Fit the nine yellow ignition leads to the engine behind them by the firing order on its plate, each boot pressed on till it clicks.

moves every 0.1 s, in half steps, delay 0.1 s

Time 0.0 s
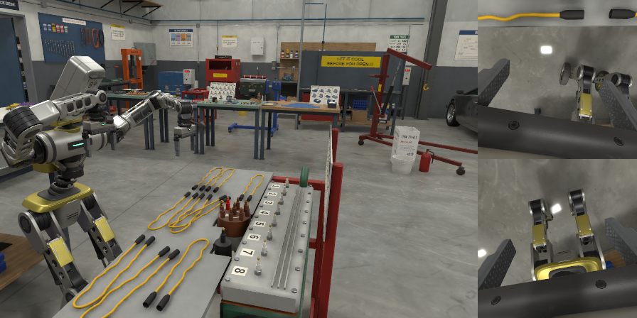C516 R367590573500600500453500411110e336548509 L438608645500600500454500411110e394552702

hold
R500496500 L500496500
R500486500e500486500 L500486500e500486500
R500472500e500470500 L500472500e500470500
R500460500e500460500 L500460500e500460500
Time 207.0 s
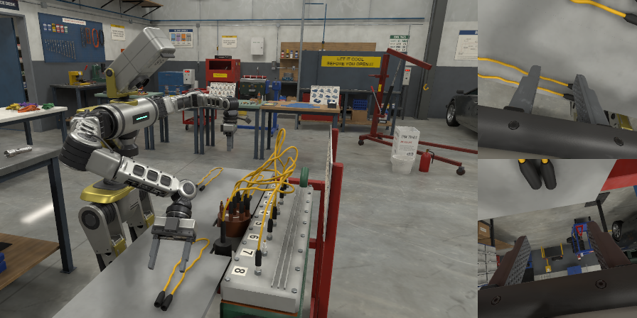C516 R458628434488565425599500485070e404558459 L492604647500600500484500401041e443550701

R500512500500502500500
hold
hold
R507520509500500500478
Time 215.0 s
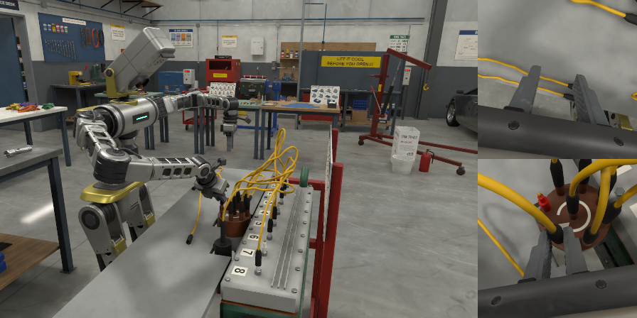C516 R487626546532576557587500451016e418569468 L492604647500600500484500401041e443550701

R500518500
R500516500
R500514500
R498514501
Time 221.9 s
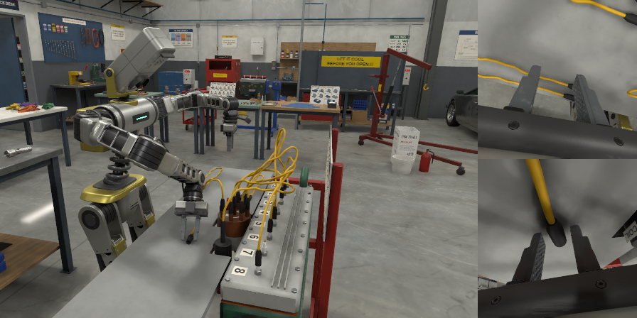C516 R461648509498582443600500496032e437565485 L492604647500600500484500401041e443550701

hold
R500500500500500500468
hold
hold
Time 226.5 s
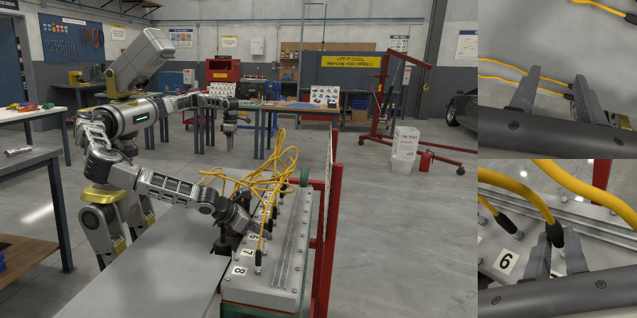C516 R523624482578557526532500405017e413567464 L492604647500600500484500401041e443550701

hold
hold
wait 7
R500508500
R500518500
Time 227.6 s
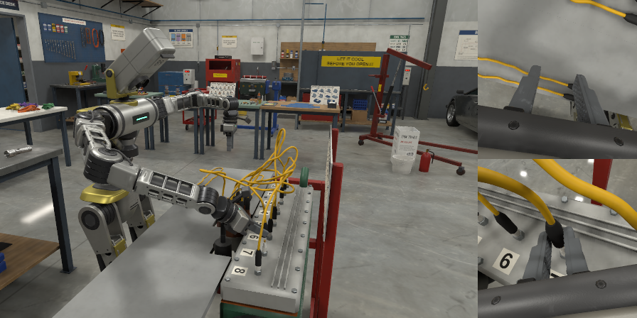C516 R523624482577557526532500405017e413568464 L492604647500600500484500401041e443550701

R500520500
R502518499
R500518500
R500516500
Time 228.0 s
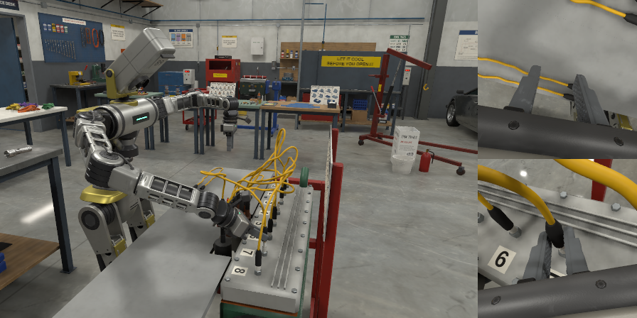C516 R523628483577557526532500405017e414571465 L492604647500600500484500401041e443550701

R499514498
R498516501
R498514501
hold
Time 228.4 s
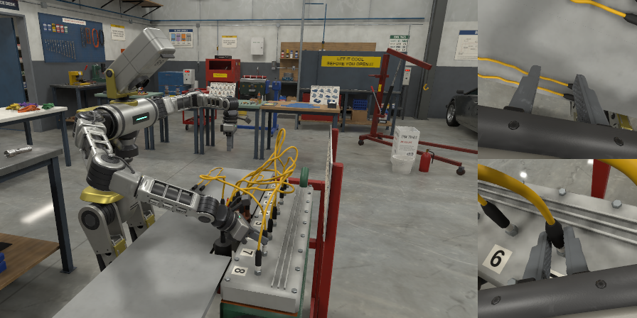C516 R524630482578556526532500405017e414573466 L492604647500600500484500401041e443550701

hold
R498526501
R498542501
R496548501
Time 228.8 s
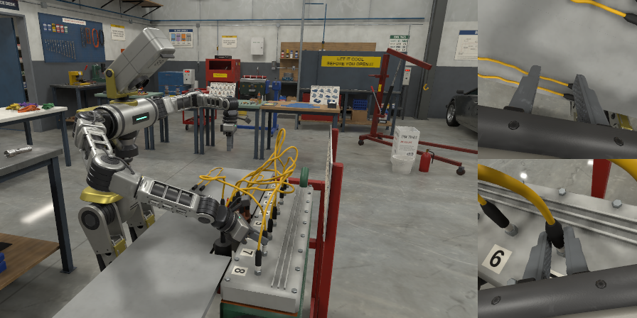C516 R524632482579556526532500405017e414575467 L491604648500600500484500401041e443550701

R496554499
R496560501
R496554499
R496556499
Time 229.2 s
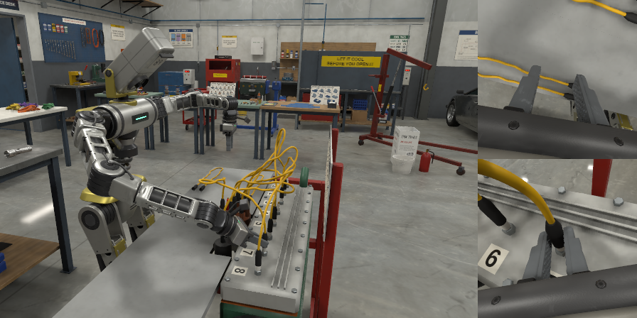C516 R524633482580553527532499405017e413578467 L491603648500600500484500401041e443550701

R496552499
R496538499
R496520501
R496504501
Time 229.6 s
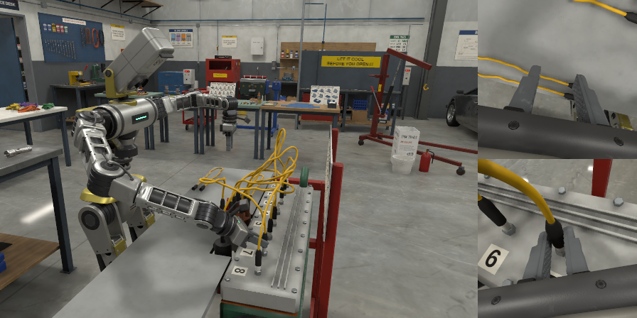C516 R524633482579555526532499405017e414576467 L491604648500600500484500401041e443551701

R496492501
R496490501
hold
hold
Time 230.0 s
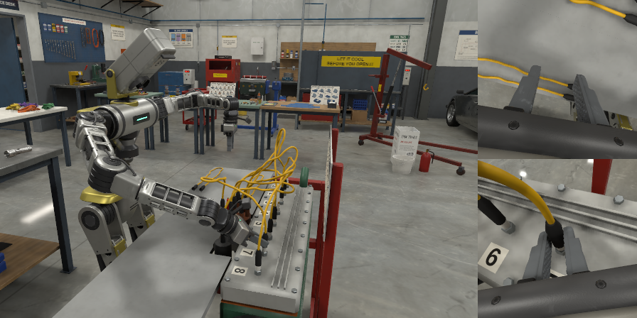C516 R524633482578557526532500405016e414573466 L492604647500600500484500401041e443551701

hold
R496490499500498500510
hold
R496490499500500500500
hold
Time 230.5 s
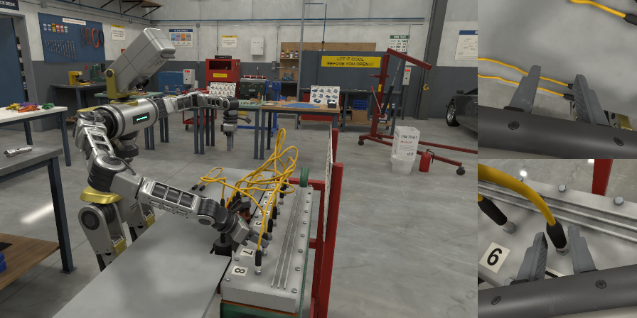C516 R523631482578557526533499405026e414573466 L491603647500600500484500401041e443550701

R498498501 L500502500
R482486495 L491504498502492506500
R461472486 L482508495503482510500
R442464477501500502500 L475512492502474514500
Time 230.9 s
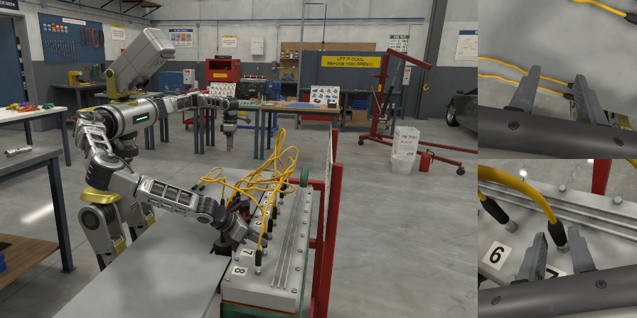C516 R521629481578558526532499405026e410569463 L490604647497600501488500401041e444550700

R426462473499500504500 L471516492501470518500
R414460468498500507500 L469516492499468519500
R409464463498500509500 L466516491497466519500
R406472460499498511500 L464516491497466519500
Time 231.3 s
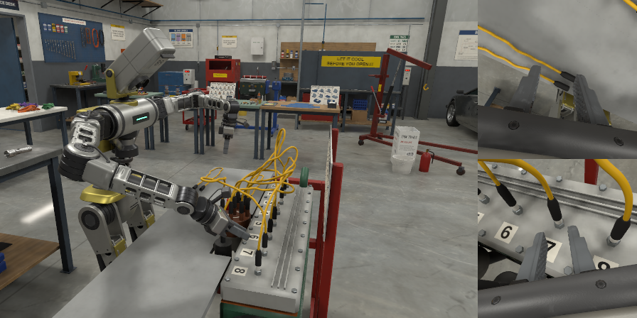C516 R504621475576560525532500405026e393560456 L484607645484599499511501401041e445551700

R403480457497498513500 L466516491495468520500
R402486455496500514500 L468516490495468518500
R402490453494500516503 L469516492493466519500
R400490453493498521500 L466516491493466519500
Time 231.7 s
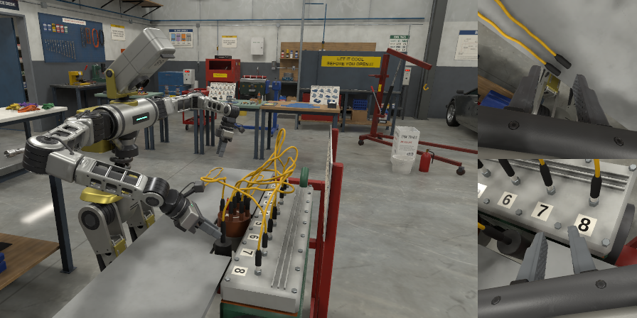C516 R483617466570568524532500405026e374557454 L477611643472595490535501406041e442553701

R400486455491498525504 L468516490490468517500
R403482459490500530500 L468516490490468515500
R409478463488500532504 L469516492490466515500
R416478467489500534500 L468516490488466516500
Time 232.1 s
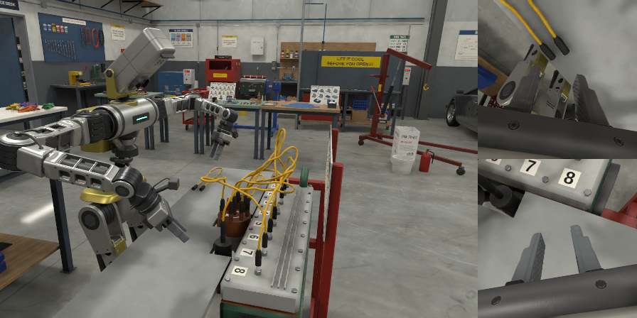C516 R462613456555581519532500405037e360556456 L470614641464590475557500418041e436555704

R424478473489500534503 L468516490486468516505
R440482479490500530500 L468516490485468514500
R456486485492500523500 L468514490485468513509
R477492492 L468514490484466511500
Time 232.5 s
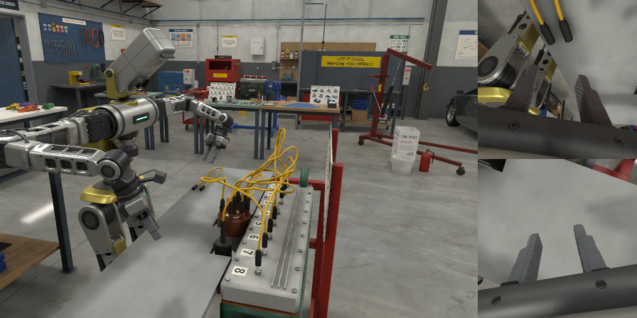C516 R447609451536593512532500405040e356555457 L463618639463582457576500435052e427556707

R493496496499500504500 L468516490484466511508
L469516492484468511500e443508510
L471516492482468509508e440512507
L470520490481468507500
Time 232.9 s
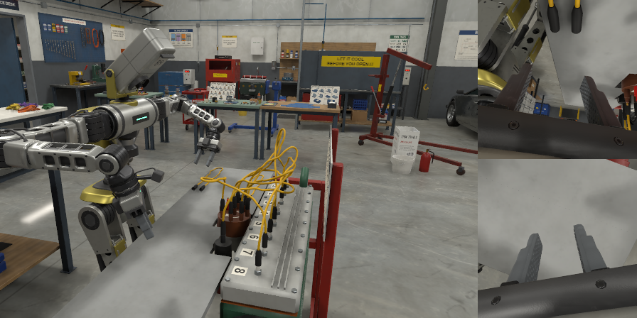C516 R445608451532594511532500405040e356555457 L456621637469573439590500456068e415558710

L472528489483470507500
L480542495489478505500
L489548499494488502500e510492499
L496534501e520492498
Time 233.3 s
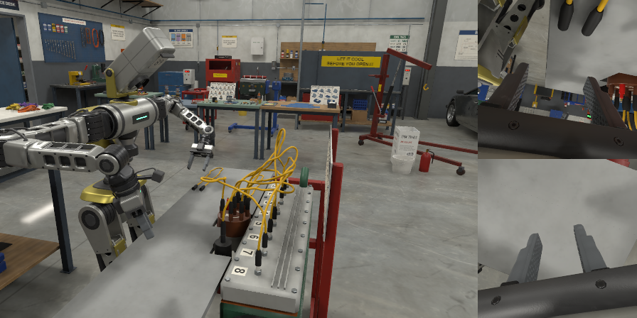C516 R445608451532594511532500405040e356555457 L451628635480565427596501474068e410558710

L500512500500500500503
hold
L500500500
hold
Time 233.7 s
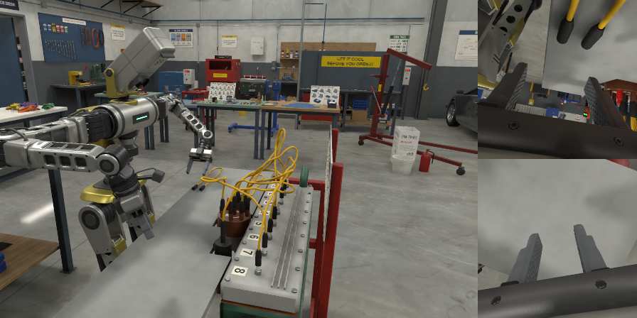C516 R445608451532594511532500405040e356555457 L451631635480565426597500474071e411557710

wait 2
L498524492500500500477e525494499
L496548487502498499461e549492497
L494558487e559496494
L495556489e554502491
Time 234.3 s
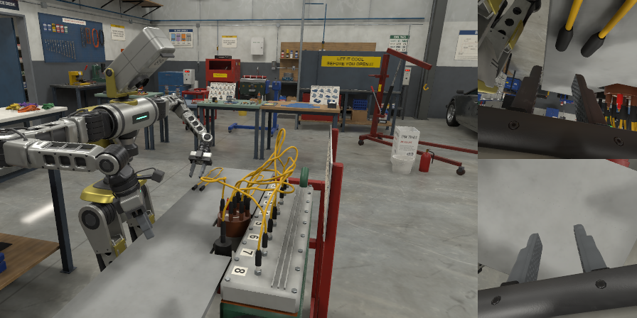C516 R445609451532594511532500405040e356555457 L450640633481565427597501475032e419556709

L498548494e548506493
L499536498e535506492
L500520500
hold
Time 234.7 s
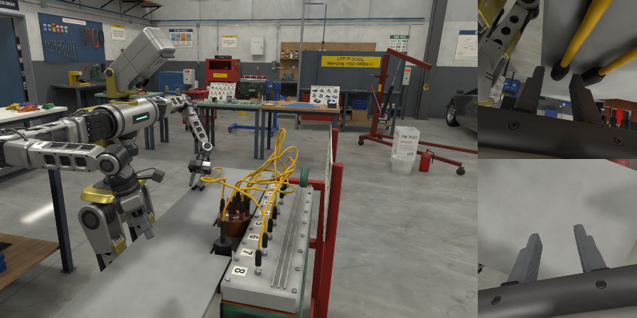C516 R445608451532594511532500405040e356555457 L450647632481565427597501475032e427558707

hold
L500500500500498500468
hold
hold
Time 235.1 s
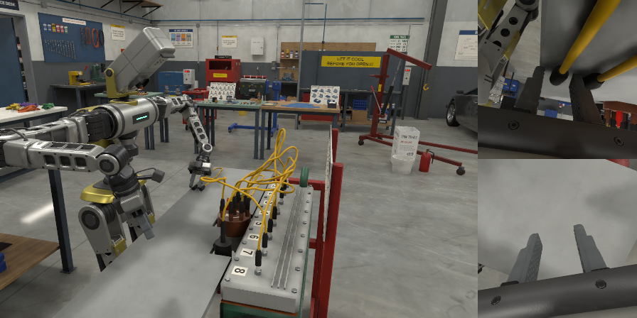C516 R445608451532594511532500405040e356555457 L450648632481565427597500476016e427558707

hold
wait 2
L500470500
L501440496500504500500
L501420483502512499500
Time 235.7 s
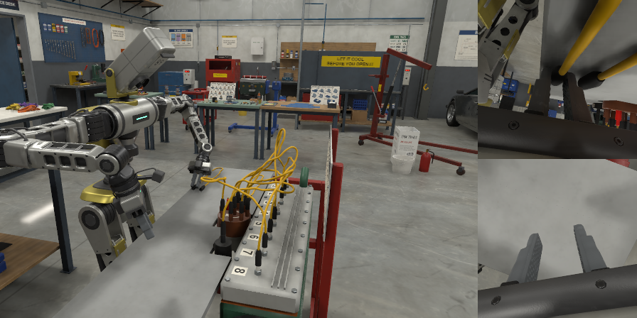C516 R445608451532594511532500405040e356555457 L450643632481565427597500476016e422556709

L503414468504520499500
L506420455506530498500
L508430446506536498500
L511434441505538496500
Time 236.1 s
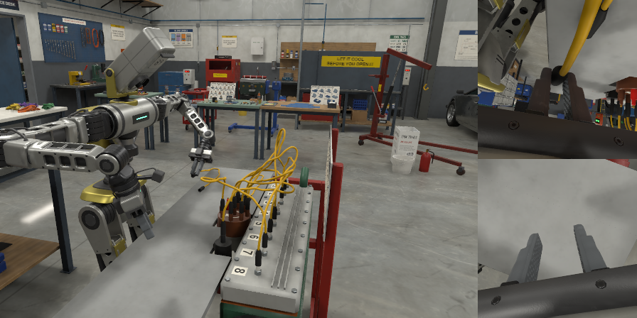C516 R445608451532594511532500405040e356555457 L451626625470568433591500459016e426556708

L509436442505538496500
L507438442507538496500
L505444445507538494500
L504450449507536494500
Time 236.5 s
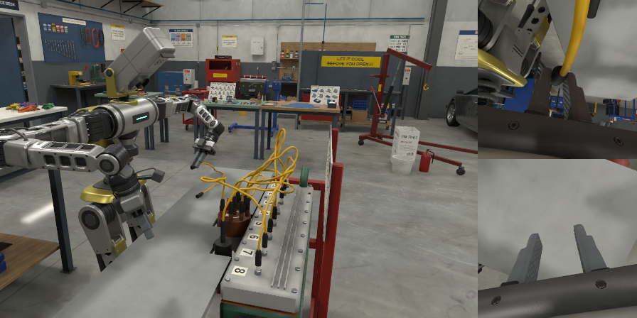C516 R445608451532594511532500405040e356555457 L452612612455572448576501435016e444557700

L501456450506536492500
L497462453506536492500
L498468455507536490500e570478433
L496474457507536488500e564474432
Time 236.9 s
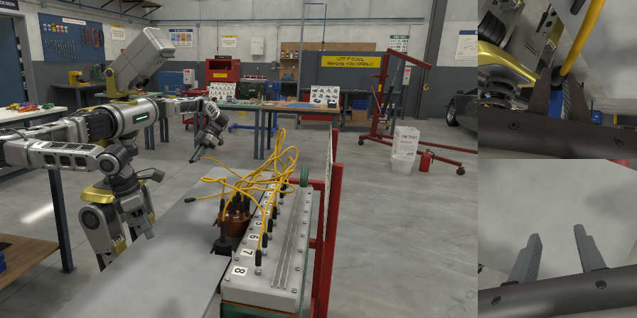C516 R445608451532594511532500405040e356555457 L452603601447578468552501415016e461554687

L493480458506536486500
L491486461504534486500
L492490463504534484500
L492494465503534482500
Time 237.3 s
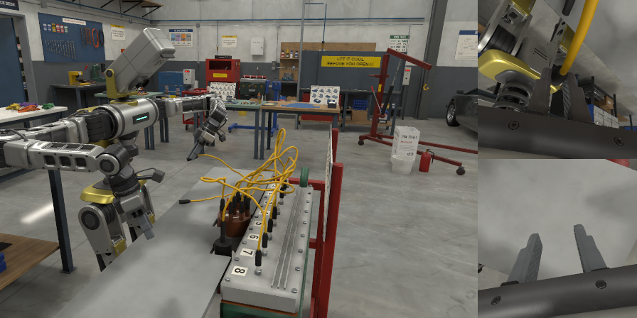C516 R445608451532594511532500405040e356555457 L451599593449584483531500405016e472549672

L494496464505532480500
L498498463504530478500
L500502465501528475500
L507504465500526471500
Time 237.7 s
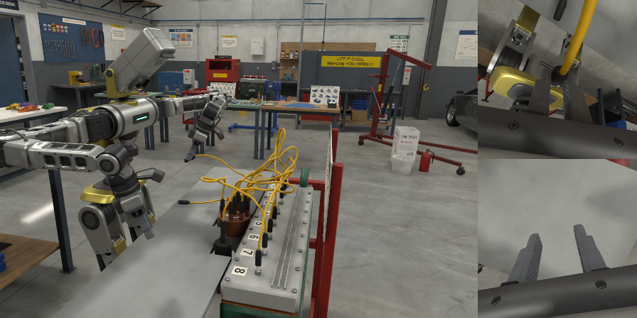C516 R445608450532594511532500405040e356555457 L450599585460592498508501400016e478545657

L513508465500522469500
L518510466499518467500
L522514469496514464500
L525516470496510462500e501474458
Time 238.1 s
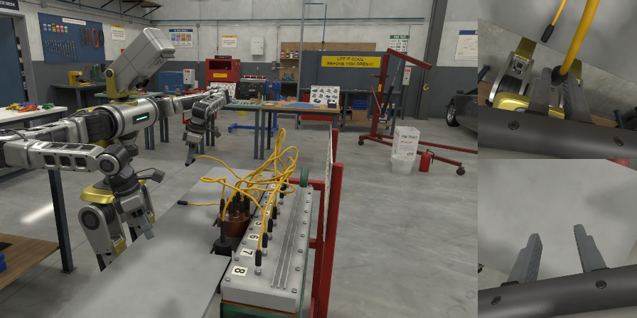C516 R445608450532594511532500405040e356555457 L453601578483598502492501400016e480540646

L527516472496508462500e499474461
L530518473496508462500e497478461
L530518473494508462500
L530516473494506462500
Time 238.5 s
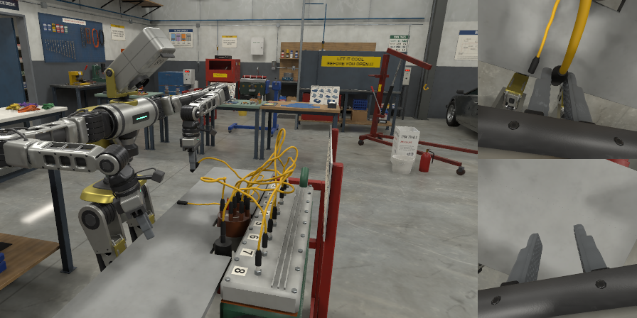C516 R445609451532594511532500405040e356555457 L459605572511599499485501401016e479535637

L530516473494506462500
L530518473494506462500
L530518473492506463500
L530516473492508463500
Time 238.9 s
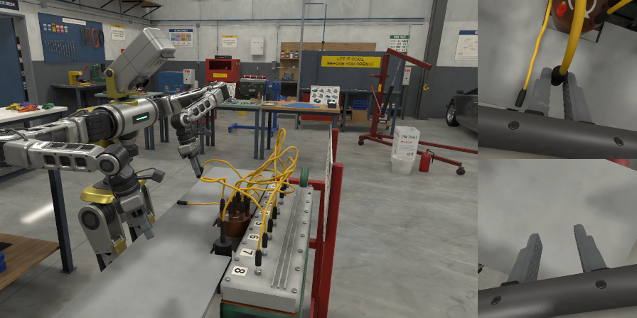C516 R445608451532594511532500405040e356555457 L466609566538592493481501402016e478534628

L530520473492508463500
L536534473493506467500
L542548474492504473500e499528461
L548552480495502483500e502528477
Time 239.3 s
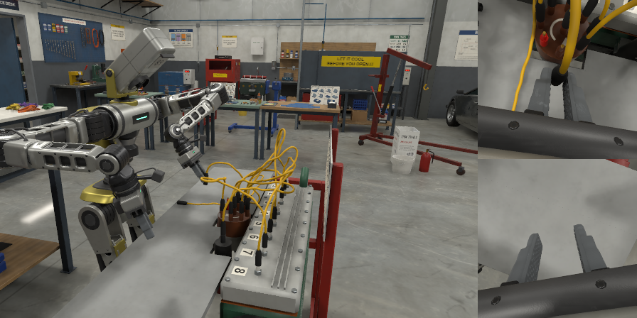C516 R445608451532594511532500405040e356555457 L473615560559579486477501403016e478538618

L550546486e505526495
L551532488e507518509
L545516490e505508511
L528506494
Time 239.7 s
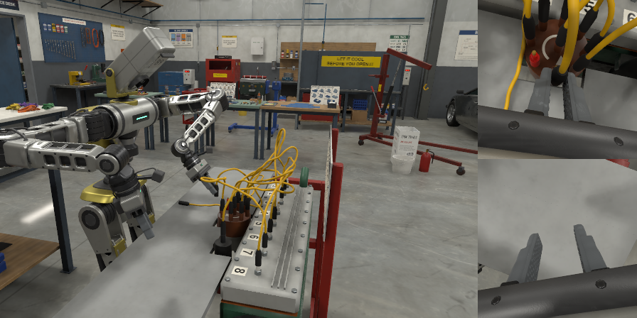C516 R445608451532594511532500405040e356555457 L484623557563576485476500403016e479543618

hold
hold
hold
hold
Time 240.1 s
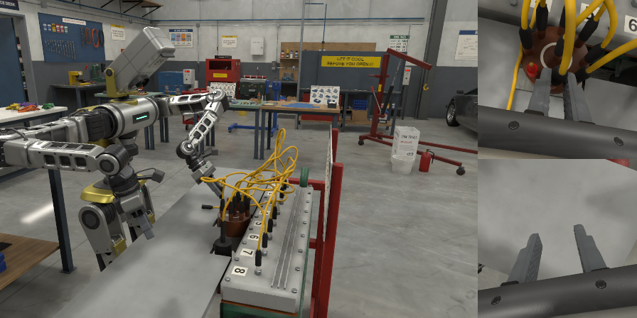C516 R445608451532594511532500405040e356555457 L486624556563576485476500403016e479543619

hold
L498500499
hold
hold
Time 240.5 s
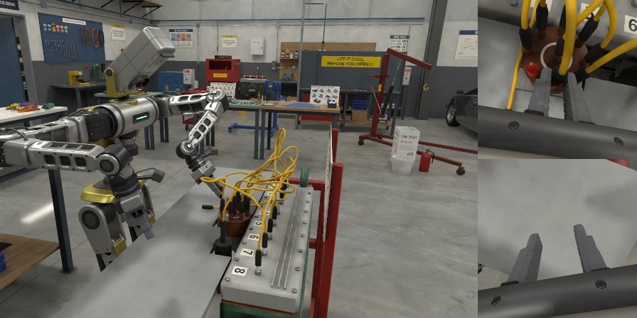C516 R445608451532594511532500405040e356555457 L486624556563576484476500403016e479543618

hold
hold
hold
L502502499
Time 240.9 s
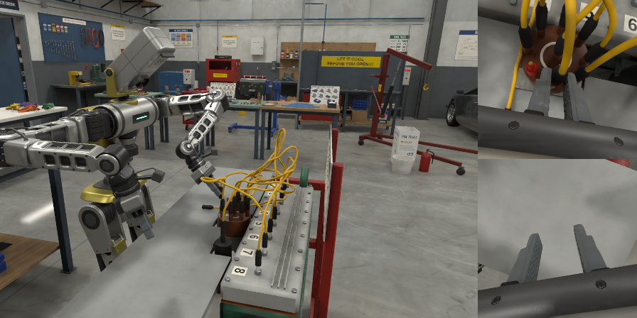C516 R445608451532594511532500405040e356555457 L486624556563576485476500403016e479543618

L504506499501502498500
hold
hold
hold
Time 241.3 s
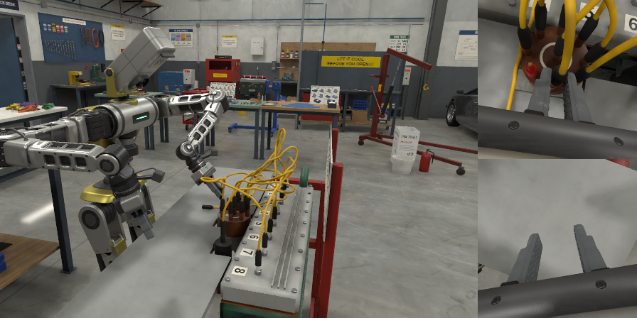C516 R445608451532594511532500405040e356555457 L486625556564575484475501403016e479543618

L500512500
L500524500
L500524500
L500518500
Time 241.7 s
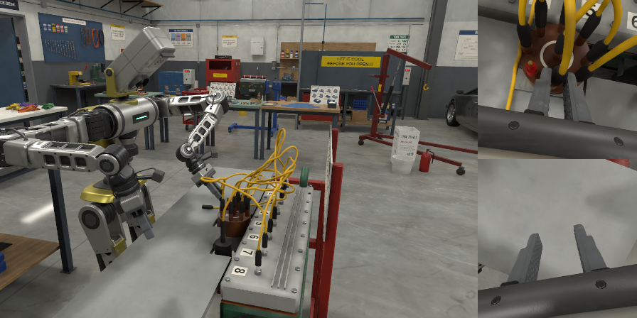C516 R445608451532594511532500405040e356555457 L486628556564575484475501403016e479546617

L500516500
L498514501
L498512501
hold
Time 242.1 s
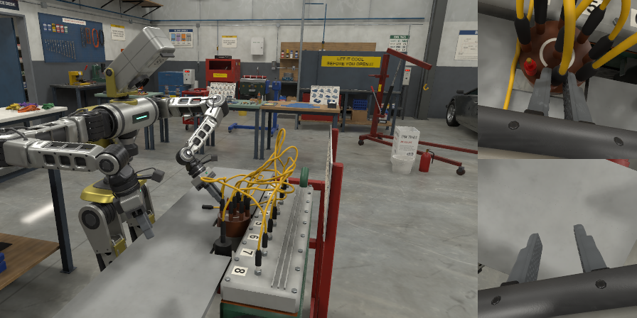C516 R445608451532594511532500405040e356555457 L486630556565574484475501403016e479548617

hold
hold
L498522501
L498532501e497518490
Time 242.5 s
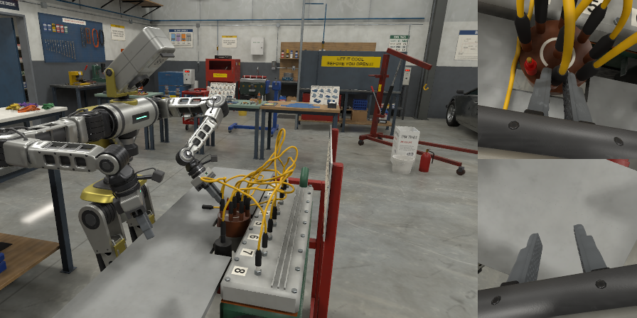C516 R445608451532594511532500405040e356555457 L486630556565575484475501403016e479549617

Re500504500 L498536501e499518490
L498542501e501520498
L500544500e502520499
L500544500
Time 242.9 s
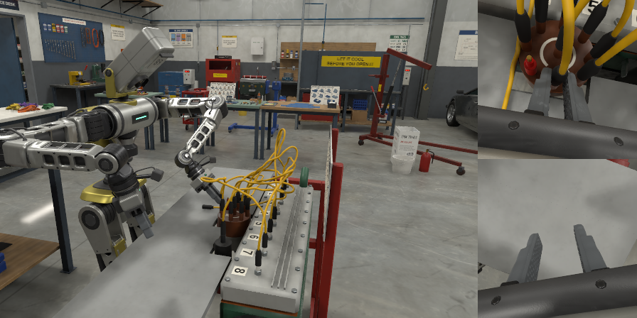C516 R445608451533594511532500405040e356555457 L486632556567573484476501403016e479550615

hold
L498538501
L498528501
L498516501
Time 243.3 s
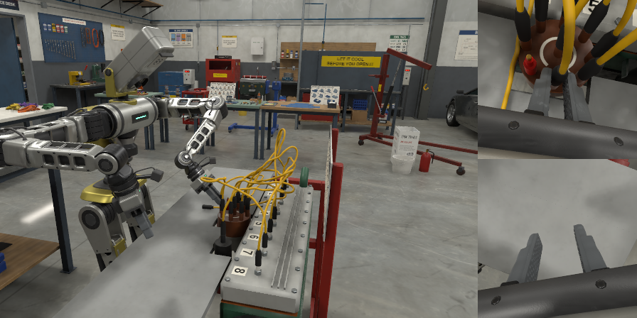C516 R445608451533594511532500405040e356555457 L486632556567572484476501403016e479550615

L498506501
L498496501
L498494501
hold
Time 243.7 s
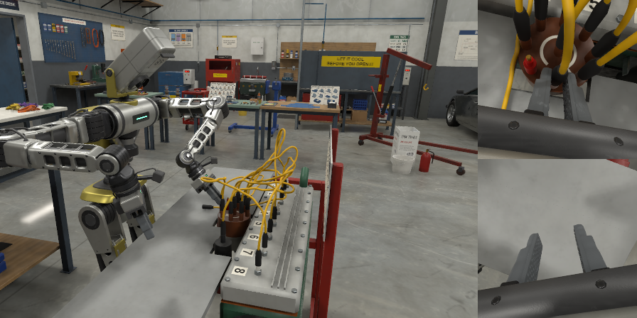C516 R445609450532594511532500405040e356555457 L486632556564575484475501403016e479549616

hold
hold
L498494501500500500511
hold
